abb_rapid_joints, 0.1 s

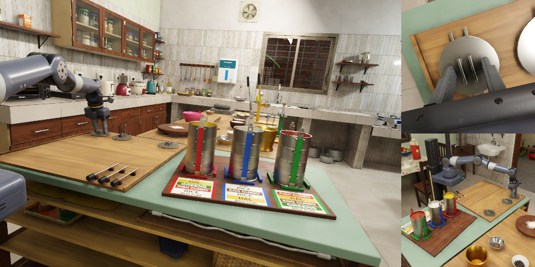R joints -4 85 10 -5 70 18, 807 41 34, 25 -6 -97, -23 -97 0, 42. Torso joints 497. Base. Camera -318 -499 316, 98 3 -22, 5 -99 9
MoveAbsJ [-4.4,85.2,10.3,-4.5,70.2,18.5], vmax, fine, tool0;
g_MoveTo 41.6;
Set_torso [497.1];
Set_base [0.0,0.0,0.0];

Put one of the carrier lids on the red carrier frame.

MoveAbsJ [-4.3,85.5,9.7,-4.5,70.6,18.4], vmax, fine, tool0;
g_MoveTo 9.9;
